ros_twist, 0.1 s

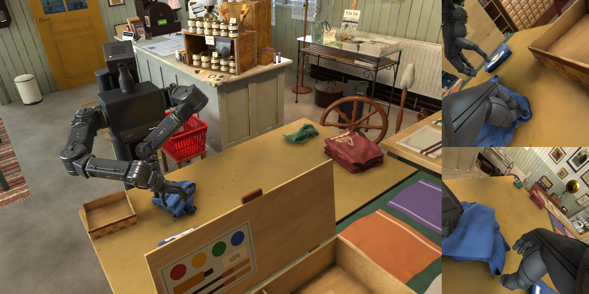R 601 -58 89, 0 1 -100, 8 100 1, 48, tips 12 9 104, 18 70 105, 3 70 105, -10 70 102, -23 72 92. L 447 -74 13, 0 0 -100, -100 6 0, 0, tips 11 -41 102, 18 -40 105, 2 -40 104, -11 -39 102, -23 -40 92. Base. Camera 1544 -347 888, -75 41 -52, 51 85 -8

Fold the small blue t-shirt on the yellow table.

right_twist: {linear: {x: 0.000, y: 0.000, z: 0.000}, angular: {x: 0.00, y: 0.00, z: 0.00}}
right_gripper: {position: 0.048}
right_thumb: {thumb_x: 0.000, thumb_y: 0.000, thumb_z: 0.000}
right_index: {index_x: 0.000, index_y: 0.000, index_z: 0.000}
right_middle: {middle_x: 0.000, middle_y: 0.000, middle_z: 0.000}
right_ring: {ring_x: 0.000, ring_y: 0.000, ring_z: 0.000}
right_little: {little_x: 0.000, little_y: 0.000, little_z: 0.000}
left_twist: {linear: {x: -0.010, y: -0.013, z: 0.038}, angular: {x: 0.00, y: 0.00, z: 0.00}}
left_gripper: {position: 0.000}
left_thumb: {thumb_x: 0.000, thumb_y: 0.000, thumb_z: 0.000}
left_index: {index_x: 0.000, index_y: 0.000, index_z: 0.000}
left_middle: {middle_x: 0.000, middle_y: 0.000, middle_z: 0.000}
left_ring: {ring_x: 0.000, ring_y: 0.000, ring_z: 0.000}
left_little: {little_x: 0.000, little_y: 0.000, little_z: 0.000}
cmd_vel: {linear: {x: 0.000, y: 0.000}, angular: {z: 0.00}}
